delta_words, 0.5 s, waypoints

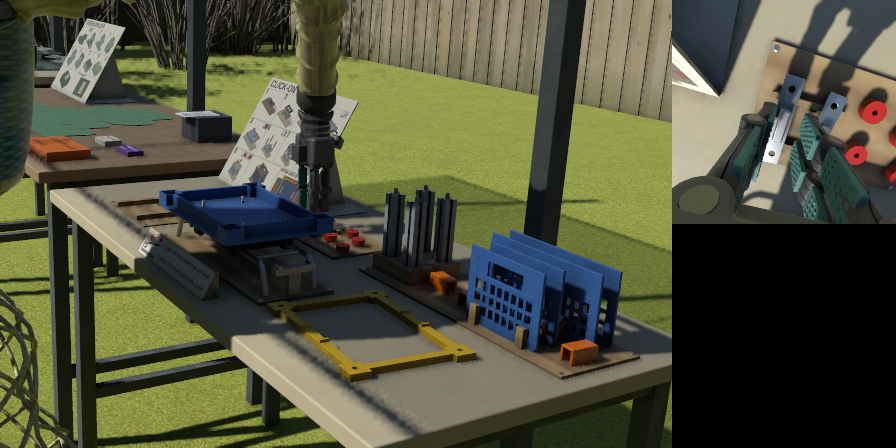R -23 499 1927, 2 100 -1, 53 -2 -85, 26. Base. Camera 562, 1 27 96, 100 -5 0

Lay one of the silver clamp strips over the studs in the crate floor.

R left 4 down 27 tipaway 0 B500500500
